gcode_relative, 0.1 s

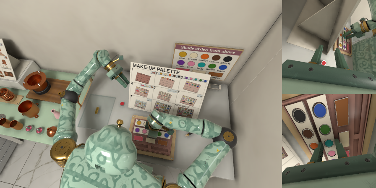R 397 -64 31, -1 11 -99, -99 -16 -1, 35. L 590 162 137, -25 -77 -59, -87 -9 49, 36. Base. Camera 118 -154 935, 47 22 -86, 35 -93 -5

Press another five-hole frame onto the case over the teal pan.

T1 G91 G1 X0.4 Y-0.4 Z3.1 A0.0 B0.0 C0.0 S19.5
